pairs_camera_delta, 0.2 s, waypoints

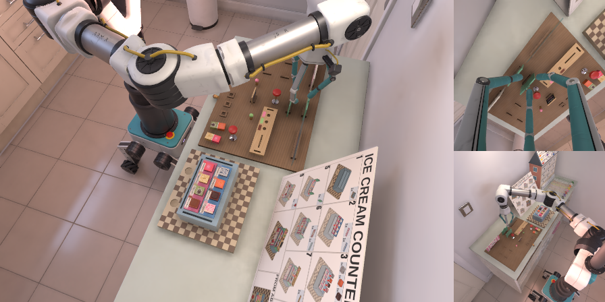R 207 -159 793, 3 47 88, -99 -12 10, 36, tips 0 -24 200, 21 12 200, -21 12 200. Base. Camera 1615, -4 -48 -88

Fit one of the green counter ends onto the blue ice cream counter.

position x=+34 y=-12 z=+33 rotation rx=+0.5 ry=+4.4 rz=+7.2 grip=+1 thumb thumb_x=+0 thumb_y=+1 thumb_z=+0 index index_x=+0 index_y=+0 index_z=+0 middle middle_x=+0 middle_y=-1 middle_z=+0 | base forward=+0 left=+0 turn_left=+0.0
